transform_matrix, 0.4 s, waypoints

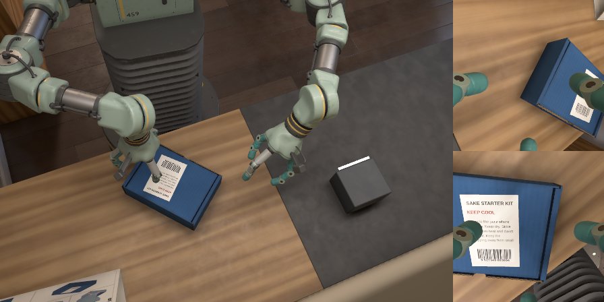R 550 -102 989, 3 -2 -100, -92 -39 -2, 93, tips 0 -55 147, 47 27 147, -47 27 147. L 651 169 1020, 24 -54 -81, 33 -74 59, 83, tips 0 50 147, 43 -25 147, -43 -25 147. Base. Camera 980 -70 2024, -36 16 -92, 26 96 6
right matrix: 0.391 -0.920 0.033 0.550 -0.920 -0.392 -0.023 -0.102 0.034 -0.021 -0.999 0.989; gripper: 0.093; thumb: 0.000 -0.055 0.147; index: 0.047 0.027 0.147; middle: -0.047 0.027 0.147
left matrix: 0.913 0.329 0.241 0.651 0.408 -0.737 -0.539 0.169 0.000 0.590 -0.807 1.020; gripper: 0.083; thumb: 0.000 0.050 0.147; index: 0.043 -0.025 0.147; middle: -0.043 -0.025 0.147
base: 0.000 0.000 0.000

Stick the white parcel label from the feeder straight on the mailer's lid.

right matrix: 0.392 -0.920 0.027 0.469 -0.920 -0.392 -0.025 -0.156 0.033 -0.015 -0.999 1.023; gripper: 0.094; index: 0.047 0.028 0.147; middle: -0.048 0.028 0.147
left matrix: 0.913 0.329 0.241 0.652 0.408 -0.737 -0.539 0.169 0.000 0.590 -0.807 1.020; gripper: 0.085; thumb: 0.000 0.051 0.147; index: 0.044 -0.025 0.147; middle: -0.044 -0.025 0.147
